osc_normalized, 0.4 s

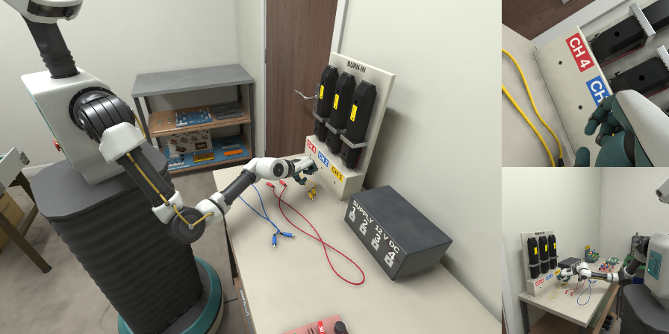R 544 -441 57, 45 -33 -83, 89 18 42, 7, tips 17 31 106, 18 63 108, 6 43 75, -10 40 66, -21 39 60. Base. Camera -114 -837 660, 54 60 -59, 72 -69 -3

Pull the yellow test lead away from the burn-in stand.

[0.015, -0.039, -0.080, 0.351, 0.207, -0.218, 0.86, 0.000, 0.000, 0.000, 0.000, 0.000, 0.000, 0.000, 0.000, 0.000, 0.000, 0.000, 0.000, 0.000, 0.000, 0.000, 0.000, 0.000, 0.000]
